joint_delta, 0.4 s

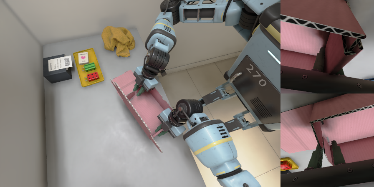R joints 80 51 -69 115 50 -75 47, 520 -216 61, 42 12 -90, -26 97 1, 22. L joints 101 9 -103 98 49 -87 111, 484 -1 23, 44 12 -89, -26 96 0, 13. Torso joints 430. Base. Camera 629 43 646, -18 -38 -91, -94 34 5

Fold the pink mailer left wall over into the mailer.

R591519519415673415376485 L497495490491486498507500 T498 B500500500
